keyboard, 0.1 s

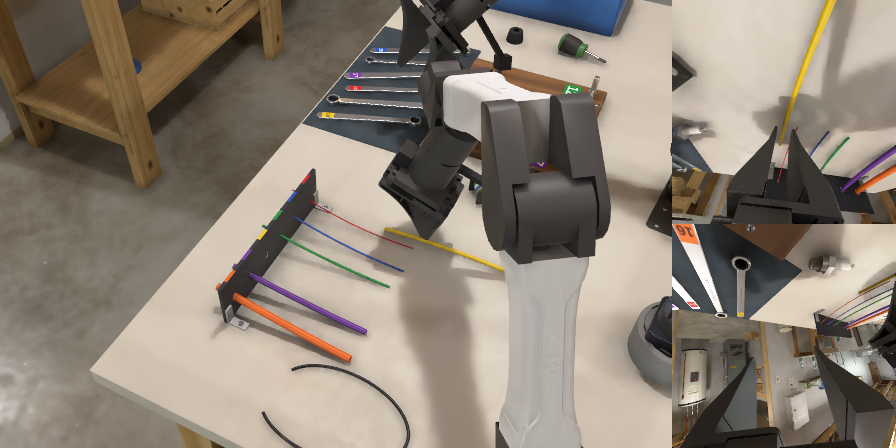R 110 650 922, -76 60 -25, 34 3 -94, 75. L 120 750 693, -31 94 14, -44 -1 -90, 18. Camera 780, -1 73 68, 100 2 0

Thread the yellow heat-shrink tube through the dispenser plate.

-
